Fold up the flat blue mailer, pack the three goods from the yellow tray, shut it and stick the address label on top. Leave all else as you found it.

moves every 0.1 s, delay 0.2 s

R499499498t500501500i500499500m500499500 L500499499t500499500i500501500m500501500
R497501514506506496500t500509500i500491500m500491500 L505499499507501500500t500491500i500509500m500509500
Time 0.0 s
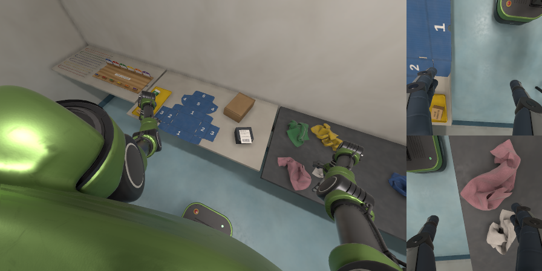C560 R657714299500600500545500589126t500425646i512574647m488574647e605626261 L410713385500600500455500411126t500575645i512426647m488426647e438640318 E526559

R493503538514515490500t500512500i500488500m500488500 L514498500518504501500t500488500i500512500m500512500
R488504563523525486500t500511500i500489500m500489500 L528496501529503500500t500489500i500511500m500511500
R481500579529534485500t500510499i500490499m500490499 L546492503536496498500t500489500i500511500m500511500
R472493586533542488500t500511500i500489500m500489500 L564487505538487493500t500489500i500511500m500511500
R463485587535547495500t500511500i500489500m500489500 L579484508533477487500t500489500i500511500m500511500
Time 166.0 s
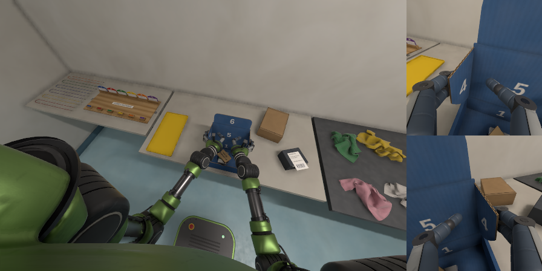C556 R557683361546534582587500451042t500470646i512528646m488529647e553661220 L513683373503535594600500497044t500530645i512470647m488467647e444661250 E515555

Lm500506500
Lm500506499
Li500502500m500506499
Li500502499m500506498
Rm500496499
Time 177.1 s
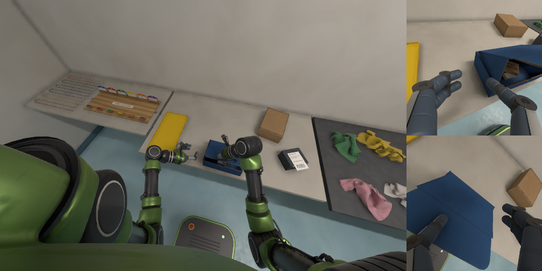C556 R532673338516581556587461531099t500442645i512558647m488558646e551660237 L482691352552559562578496438043t500530645i512470646m488470646e448661243 E515555

R497518486497508506500 L555494541475493517500
R496518487497509506500 L564501535476501518500
R497519487497509506500t500498499 L568504531476505518500
R497518488497509507500 L569506529476506518500
R497518488497509507500t500497499 L565510524479506516500
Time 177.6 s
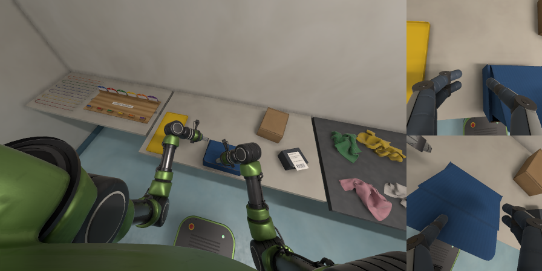C556 R531679333515585550592469524098t500442646i512558647m488558646e552661231 L495688371522586545592497462043t500530645i512470646m488470646e450660270 E515555

R496518488497510507500t500497500 L560516517483505513500
R496518488497510507500 L551523507488504509500
R496519488497510506500 L542530498
R495522486497514508500 L531531493
R493528482498521511500 L522529492
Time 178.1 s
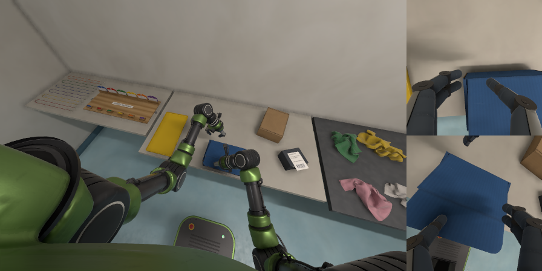C556 R529686329514588545597479512100t500441645i512558647m488558646e552661225 L519693379505598519589505455043t500530645i512470646m488470646e466648297 E515555

R491534478499529514500 L513523493
R490537476499533515500 L506517495
R491537478500531514500t500500501 L502511496
R493536482500525511500
R495535487500516507500t500501500
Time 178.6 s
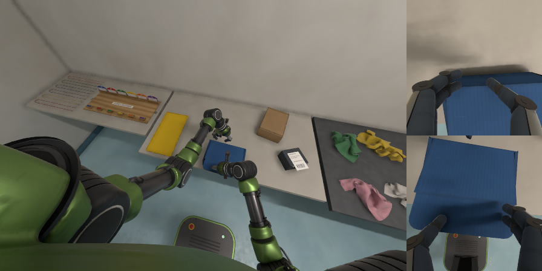C556 R527697322513591538599493485101t500440645i512558647m488558646e554661215 L528704377503599517589505454043t500530645i512470646m488470646e470646299 E515555

R497533493500509504500
R498533496
R499532498m500498501
R500534499
R501535501
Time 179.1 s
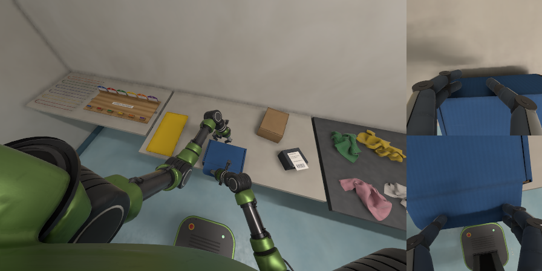C556 R525710318512593535593502462100t500441645i512558646m488558646e557660208 L528705377503598517589505454043t500530645i512470646m488470646e470646299 E515555

R503525508t500501500i500498501
R505509515i500497501
R506491519m500501500
R505478519
R504470518i500497501
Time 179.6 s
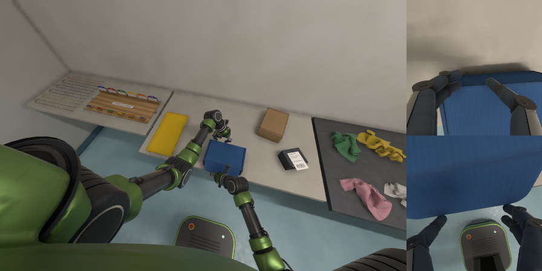C556 R525721319512593535592502462100t500441645i512559646m488557647e556660209 L528705377503598517589505454043t500530645i512470646m488470646e470646299 E515555

R503467515 Lt500502501
R503466514t500501501
R504467515
R505470519i500496500
R507476523 Lt500503500
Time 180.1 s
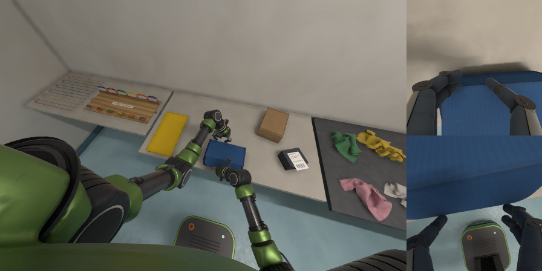C556 R527712324512593535592503462099t500442645i512559647m488558647e555661214 L528705377503598517589505454042t500529645i512470646m488470646e470646299 E515555

R508482528t500502500i500498500m500499500
R509487531t500507500i500496500m500495500
R505486519t500509501i500494501m500493501
R499482499t500507501
R495475481t500501500i500496501m500499500
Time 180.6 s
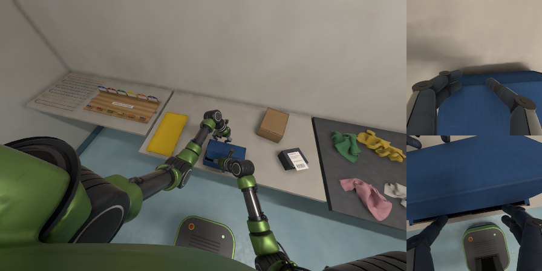C556 R530704333511593535592503462096t500443646i512557647m488557647e553661222 L528705377503598517589505454043t500530645i512470646m488470646e470646299 E515555

R492469471t500497499i500499500m500502499
R491466466t500496499m500503499 Lt500503500
R489466462t500496500i500501500m500503500 Lt500503500
R490462467t500497500 Lt500503501
R493455476t500497500i500502500m500502500
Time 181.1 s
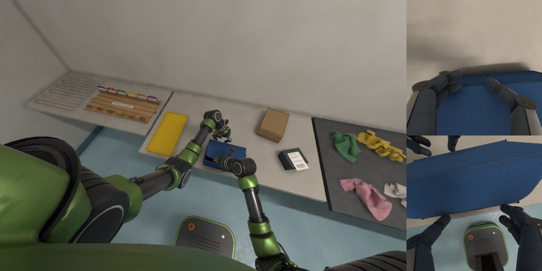C556 R528695328512593535592503462090t500447646i512554647m488553647e554661219 L528705377503598517589505454043t500530645i512470646m488470646e470646299 E515555

R499451494502492496500t500497499i500503499m500502499 Lt500498500i500502500m500502500
R505453512505480489500 Lt500493498i500505499m500505499
R510459526508467480500 Lt500499499i500501500m500500501
R514466534510457473500t500499500m500501500 Lt500501500i500499500
R516473536511452467500 Lm500498501
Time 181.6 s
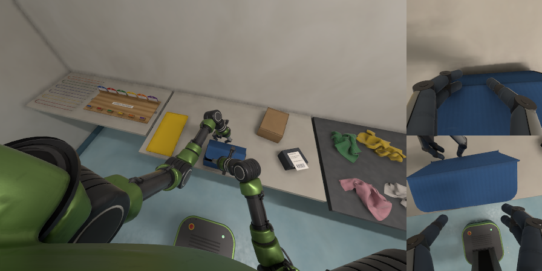C556 R526679322512592538595500468097t500442645i512557647m488556647e554661218 L528705377504598517589505454041t500530645i512472646m488471646e470646299 E515555

R517478533512450463500
R513484525511459468500 Lt500502501
R508490514507473478500
hold
hold
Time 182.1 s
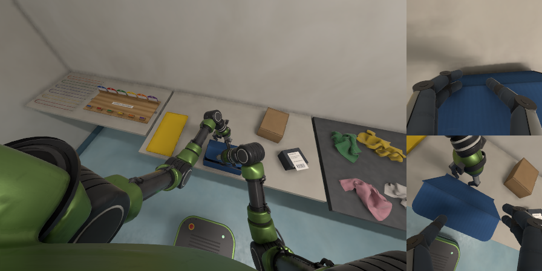C556 R533668335519578560590462522099t500441645i512558646m488557646e551661231 L528705377503598517589505454042t500530645i512471646m488471647e470646298 E515555

R500499500
hold
hold
R500506499501500500500
R499516498502501500500
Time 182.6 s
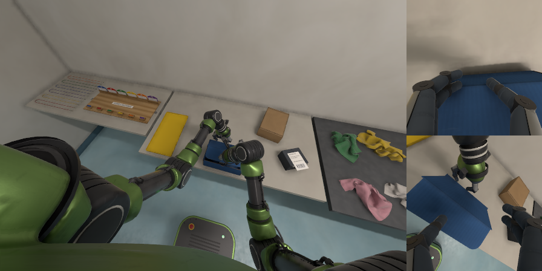C556 R533667337519575564582453531099t500441645i512558646m488557646e551661233 L528705377503598517589505454043t500531646i512471646m488471647e470646298 E515555

R499526498
R498530498501501500500
R499530501496501501500
R500528504491501503500
R502526509486500504500
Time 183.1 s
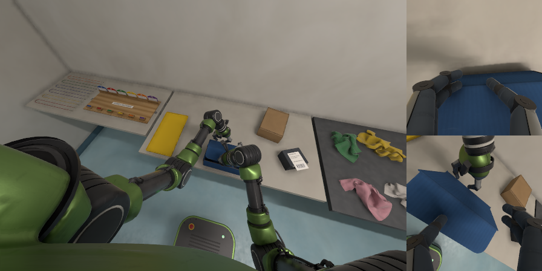C556 R533674337520574565583452529099t500441645i512558646m488557646e551661229 L528705377503598517589505454043t500531646i512471646m488471647e470646299 E515555

R504525512484500505500
R505524513483500505500
R505523514483500505500 Lt500501500
R505521514484501505500
R505520515485501504500
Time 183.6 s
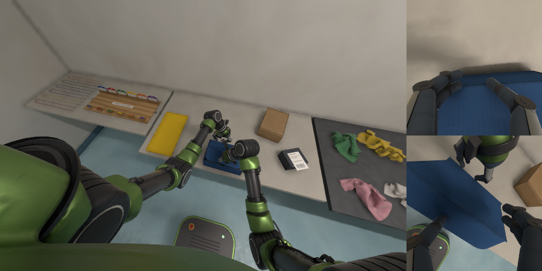C556 R534685340515585550585463537100t500441645i512558646m488557646e551661237 L528705377503598517589505454043t500531646i512471646m488471647e470646299 E515555

R504516513488501503500
R502510508492500502500t500502500
R501508503497500501500t500503501
R499510498501500499500t500504501
R499513496504501498500
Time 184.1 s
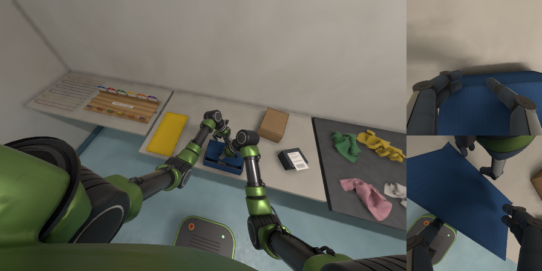C556 R535691344510593534587475543101t500439645i512558646m488557646e551658249 L528705377503598517589505454043t500530646i512471646m488471647e470646299 E515555

R498516494505501498500t500505501
R498516495506501498500t500505501
R498517494506501498500t500506501
R499514496
hold
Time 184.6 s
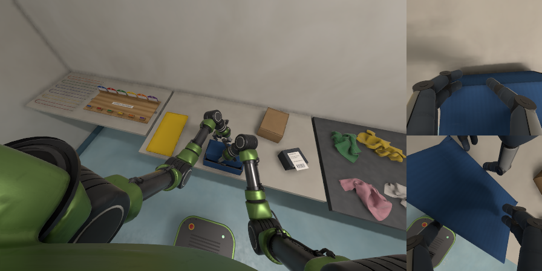C556 R535696342511592537586472542101t500440645i512558646m488557646e551659245 L528705377503598517589505454043t500531646i512471646m488471647e470646299 E515555

Rt500505501
R500502500502500499500
hold
Lm500500499
R501500500
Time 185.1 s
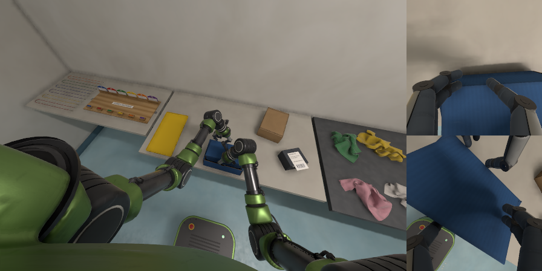C556 R535699342512591540586470541100t500441645i512558646m488557646e551660242 L528705377503598517589505454043t500531646i512471646m488471647e470646299 E515555

R500500497500501500500
R499502493498501500500
R497503489495501501500t500505501 Lm500500501
R497505487491501502500
R496508485490501502500t500505501 Lt500501499
R496513484492501502500t500503501
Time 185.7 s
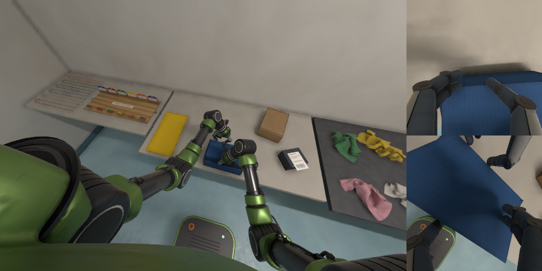C556 R534700340512592539586472541099t500442645i512558646m488557646e551660241 L528705377504598517589505454043t500531646i512471646m488471646e470646299 E515555

R495517484t500498500
R496518485t500496499 Lt500501500
R497517488t500496499m500496501
R498514492m500495501 Lt500500501
R499510496m500494501
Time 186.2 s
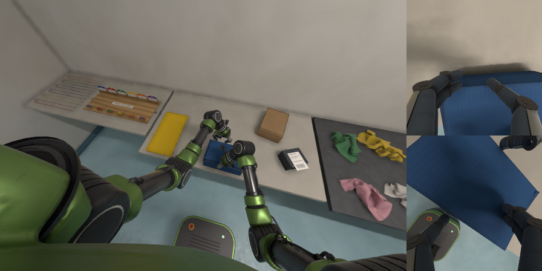C556 R533705335510595530587477543098t500444646i512558646m488561646e551660240 L528705377503599517589505454043t500531645i512471646m488471647e470646298 E515555

R499506498t500499500m500493501
hold
Rm500492502
Rm500491502
R500501499499500501500
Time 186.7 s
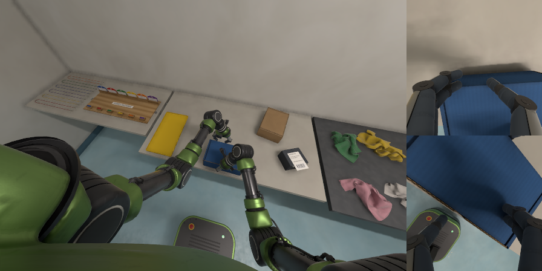C556 R532708333510595530587477543101t500442646i512558646m488561646e551660238 L528705377503598517589505454043t500531645i512471646m488471647e470646298 E515555

Rm500490502 Lt500499500
hold
Ri500498500m500492501
R502490498t500509500i500490500m500489500 L495489500
R505475497t500512500i500487500m500488500 L489472502
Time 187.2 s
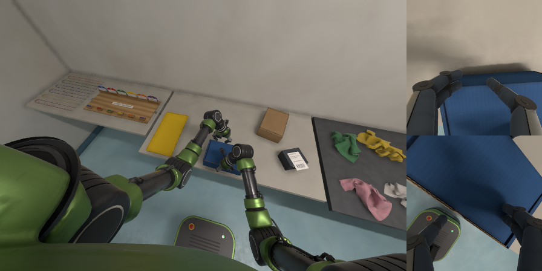C556 R532708333510595530587477543100t500441646i512558646m488559647e551660239 L528705377503598517589505454043t500531645i512471646m488471647e470646299 E515555

R520466495502496499500t500511500i500487500m500488500 L478457498496498495500
R541468493505489496500t500511500i500487501m500488500 L466449489489495487500
R560477489509483492500t500512500i500487501m500488500 L453449475479491477500
R573487487513480490500t500512500i500488500m500488500 L444452464471488468500
R578492486515479488500t500512500i500488500m500488500 L450462464473489470500
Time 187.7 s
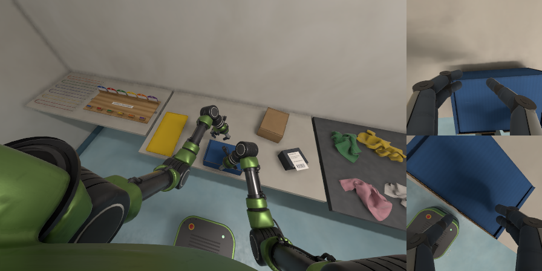C556 R537701332510595531586476546074t500454646i512543646m488546647e552660238 L523696376507599514590500455042t500530645i512471646m488471647e467647298 E515555

R580495486516479487500t500512500i500488500m500488500 L466475474481493479500
R581496486515478486500t500512500i500488500m500488500
R583496486514477486500t500511500i500495500m500488500
R584496486511477486500t500506500i500494500m500495500 L499498498
R584496486509476486500t500504500m500495500
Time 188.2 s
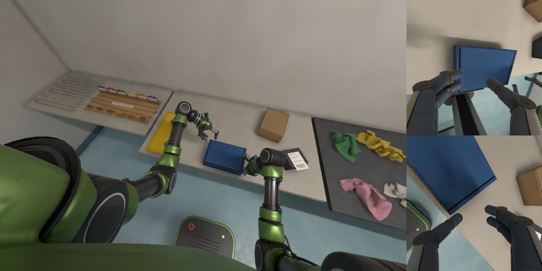C556 R566697328511585551566455560038t500472646i512526647m488528647e554661228 L508682366538592489588461472042t500530645i512471646m488471647e455652293 E515555

R583495486507476486500t500504499i500495499m500497499
R583495486506475487500t500501500i500499500m500499500
R583495486505475489500m500499500
R584495487504475490500
R584495487504476491500
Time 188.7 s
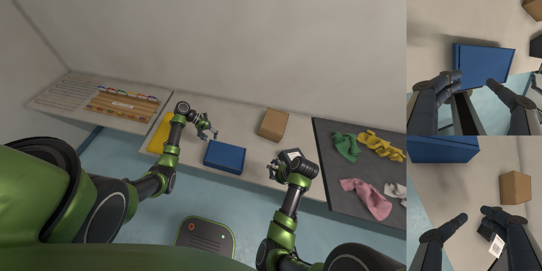C556 R597695323506576564536438570023t500480645i512519646m488520646e556661228 L507682365538591488587460472042t500530645i512471646m488471647e454652293 E515555

R584495487506476490500
R584495486508477490500
R583495486509477489500
R568495488508481491500
R544496492
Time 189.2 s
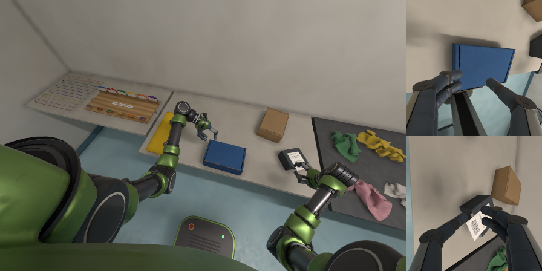C556 R628694319493571570505430572023t500479646i512520647m488520647e568659237 L507682365538592488587460472042t500530645i512471646m488471647e454652293 E515555

hold
R507498498501498498500
hold
R499499499
hold
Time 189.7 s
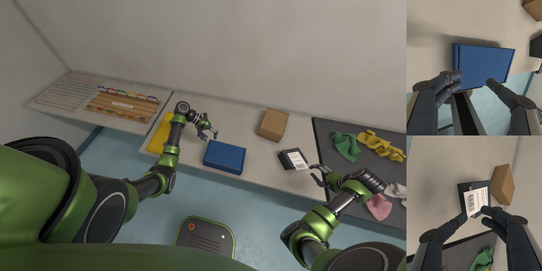C556 R645693316486567573488426566023t500479646i512520647m488520647e579656240 L507682365538592488587460472042t500530645i512471646m488471647e454652293 E515555

hold
hold
hold
R499498499
hold
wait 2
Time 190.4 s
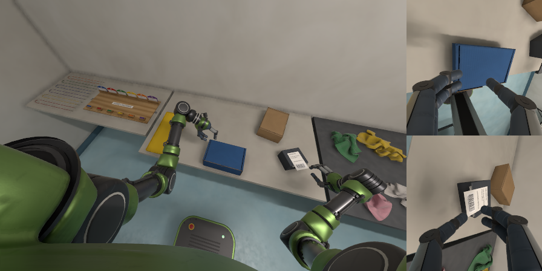C556 R645692316487567573488426566023t500479646i512520647m488520647e579656240 L507682365538592488587460472042t500530645i512471646m488471647e454652293 E515555

R499501500502500500500
R498515503509500502500
R498530506518500504500
R498541510525500505500
R498543512527501505500
R497534514522501504500
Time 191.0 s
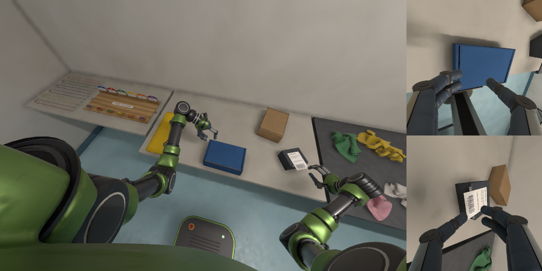C556 R645697317485559579489419558023t500479646i512520647m488520647e578657239 L507682365538592488587460472042t500530645i512471646m488471647e454652293 E515555

R497523515515501502500
R496514517510501501500
R496508517507501501500
R496505513
hold
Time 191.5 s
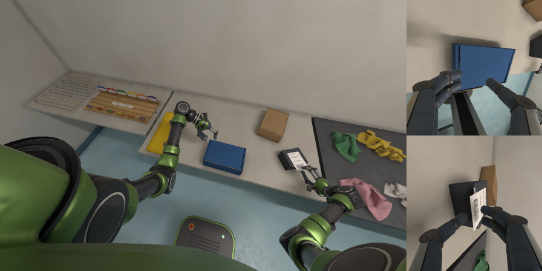C556 R644708324483537591493407537023t500479646i512520647m488520647e577657237 L507682365538592488587460472042t500530645i512471646m488471647e454652293 E515555

R498500503501500500500
R499500500
hold
hold
Rt500505500i500495500m500496500
Rm500495500
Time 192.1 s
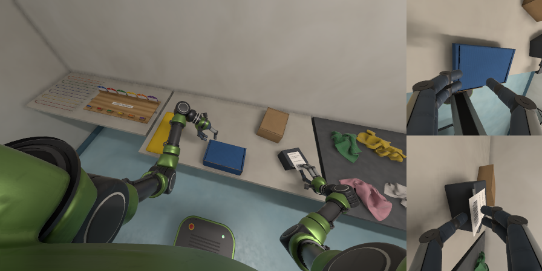C556 R643709327483534592494406534023t500479646i512520647m488520647e578657238 L507682365538592488587460472042t500530645i512471646m488471647e454652293 E515555

Rt500506500i500494500m500495500
Rt500506500i500494500m500495500
Rt500506500i500494500m500495500
Rt500506500i500494500m500495500
Rt500506500i500494500m500495500
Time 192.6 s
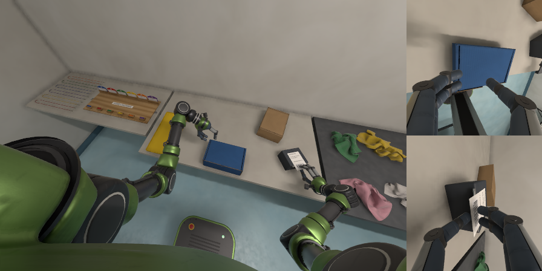C556 R643709327483535592494406534010t500486646i512513647m488514647e578657238 L507682365538592488587460472042t500530645i512471646m488471647e454652293 E515555

Rt500506500i500494500m500495500
Rm500495500
Rt500502499i500498499m500497500
Rt500506497i500494497m500497498
Rt500511494i500491495m500494496
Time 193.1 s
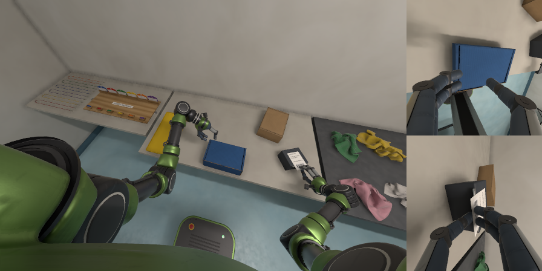C556 R643709326483534592494406534000t500492647i512508648m488508647e578657238 L507682365538592488587460472042t500530645i512471646m488471647e454652293 E515555

Rt500514492i500488494m500491495
Rt500513493
Rt500512494i500488495
R499497499
R499488502497500499500
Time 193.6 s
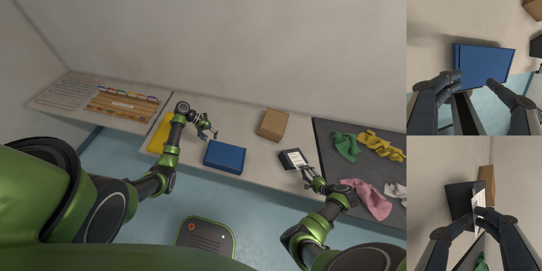C556 R644709327483534592494406534000t500494645i512508647m488508646e578657238 L507682365538592488587460472042t500530645i512471646m488471647e454652293 E515555

R498476505494500498500
R497465508490500498500
R497458510489500498500
R496450510487500497500
R492446510486501497500
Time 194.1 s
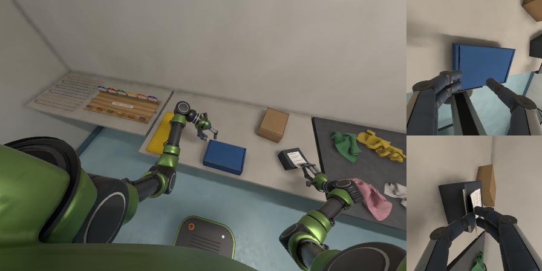C556 R643703328484540590493409540000t500495644i512507647m488507646e578657239 L507682365538592488587460472042t500530645i512471646m488471647e454652293 E515555

R476449510487504498500
R458459511490507499500
R440474510494510499500
R429485510497512499500
R423492509499513500500
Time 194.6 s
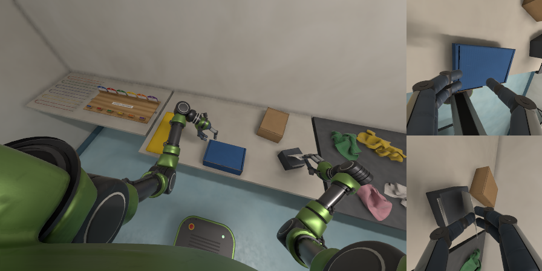C556 R636685332489555583493417555000t500495644i512507647m488507646e576656242 L507682365538592488587460472042t500530645i512471646m488471647e454652293 E515555

R421495508500513500500
R421496508500513501500
R421497508500513500500
R421497509500514501500
R421497509500514500500
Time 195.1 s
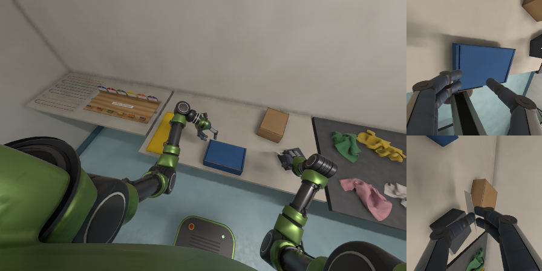C556 R608683337504557582502418557000t500495644i512507647m488507646e560661234 L507682365538592488587460472042t500530645i512471646m488471647e454652293 E515555

R421497509501514500500
R421497508501513500500
R421498509501512501500
R423499510500511501500
R425499511
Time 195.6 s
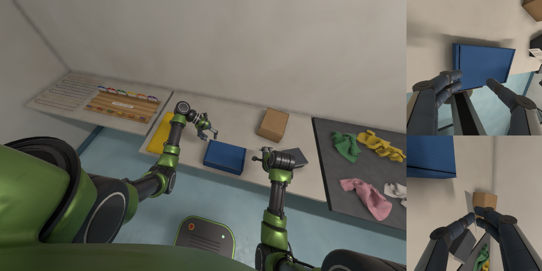C556 R578682341519557580512418556000t500495644i512507647m488507646e553661226 L508682365538592488587460472042t500530645i512471646m488471647e454652293 E515555

R428500513
R430501513t500510495m500491496
R431502514
R431502514
R434504513
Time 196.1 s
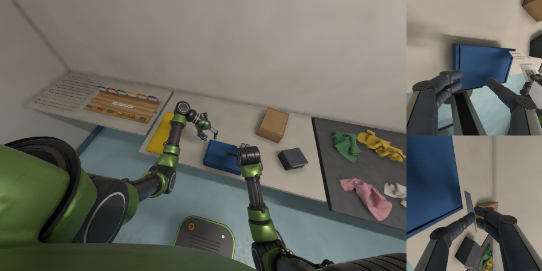C556 R551682346525557578517418555000t500495644i512507647m488507646e552661230 L508682365538592488587460472042t500530645i512471646m488471647e454652293 E515555

R451511509
R470519503 L503501498
R487524496499500501500 L519509498
R494524490497500501500 L537517497
R497523486496500502500 L552524497
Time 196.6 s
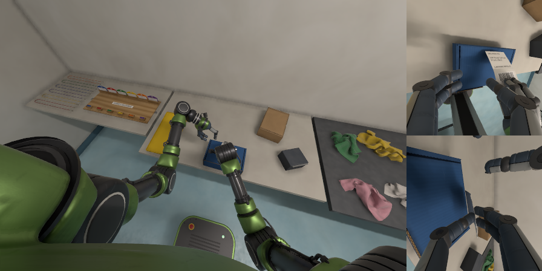C556 R531686350525557578517418555000t500495644i512507647m488507646e548660237 L508682365538591488587460472042t500530645i512471646m488471647e455652293 E515555

R496521485496500502500 L559527496
R496521485496499502500 L558527495
R496521486496499501500 L553527492
R497520486496500501500 L546526488
R497519488497500501500 L539525486
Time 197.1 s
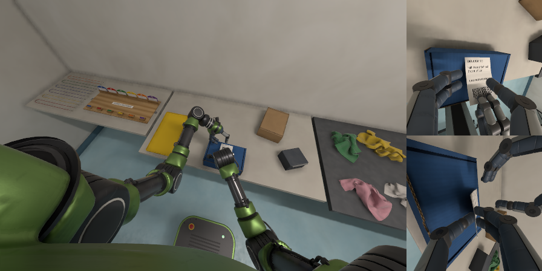C556 R529695346524562575519421559000t500495644i512507647m488507646e548661234 L527691364538592487587460472042t500530645i512471646m488471647e460651294 E515555

R498514491 L528522487
R498508494 L518519491
R499503497 L509516494
L504514497
Rt500509496i500488494 L501509498
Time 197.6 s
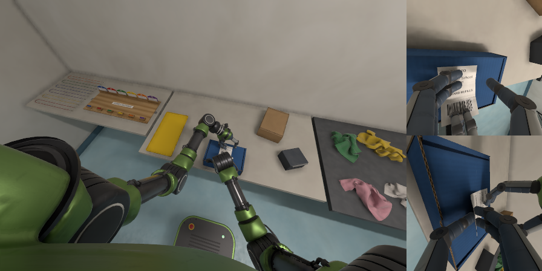C556 R528701342523564573519423561000t500495644i512507647m488507646e549661232 L539700360538592488587460472042t500530645i512471646m488471647e466650294 E515555

Lm500499500
hold
Li500498502m500497501
Li500497502m500496501
hold
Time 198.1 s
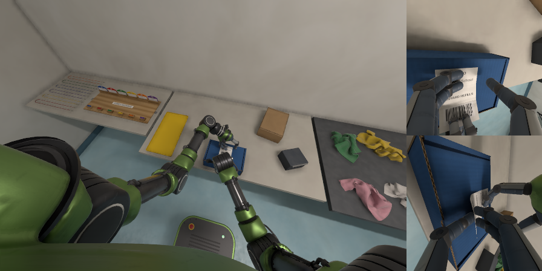C556 R528701342523564573519423561000t500494645i512507647m488507646e550661232 L540702361538592488587460472040t500530645i512473645m488473646e466650294 E515555

Rt500507497i500491496m500493497 Li500496502m500495501
R500498500498500501500t500502499i500497499m500498499 Li500495502m500494502
R501496502496500501500t500499500i500501500m500501500
R501495503494500502500t500498500i500502500m500502500 Li500494503m500494502
R501495503492500502500t500497500i500504500m500504500 L500503497m500494502
R501496503491500503500t500496500i500505500m500505500 L500497496m500493502
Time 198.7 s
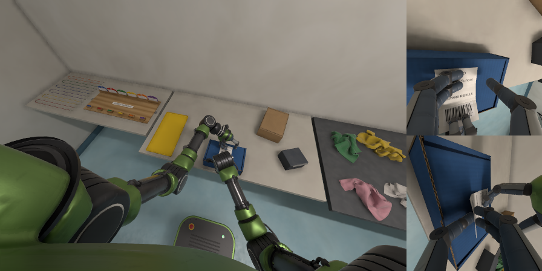C556 R528701343523566572520425563000t500493645i512508647m488508646e549661233 L540702361538592488587460472041t500530645i512473646m488473646e466650295 E515555

R501497503491500503500t500485500i500512500m500512500 L499491493i500493502
R501498502491500503500t500483500i500511500 L497492488
R501497501493500502500t500483500m500508501 L495495484m500497500
R500497499495500501500t500489500 L495501485i500501499m500502499
Rt500493500 L496507488i500504499m500504499
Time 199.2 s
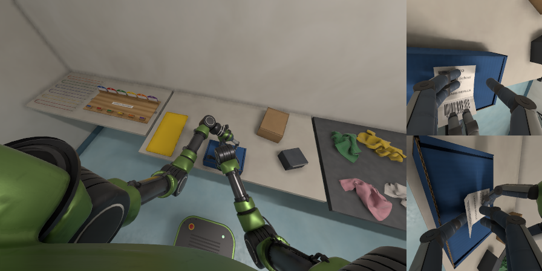C556 R528700343520574564522433571023t500479645i512519647m488519646e547660238 L539700358538592488587460472047t500530645i512467648m488466648e465650292 E515555

R500498498t500497500 L498510493i500504498m500504499
Rt500501500 L499512496
Rt500503500 L500510497
Rt500504500
Rt500504500 L501507497i500498501
